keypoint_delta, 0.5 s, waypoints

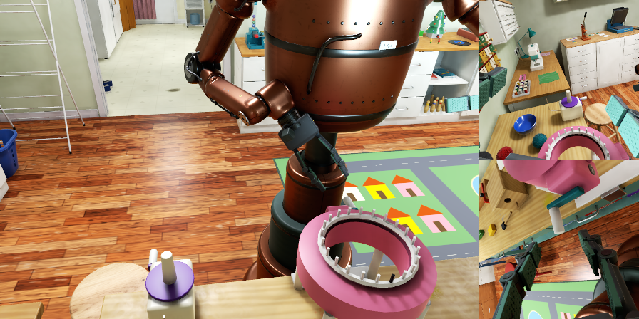R 253 570 789, 60 70 -40, -78 61 -10, 60. L 368 237 523, -99 14 0, 6 41 91, 138. Camera 1557, 1 55 84, 100 -1 0

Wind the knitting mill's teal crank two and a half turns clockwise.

R496497504500499499501499499 L500501499
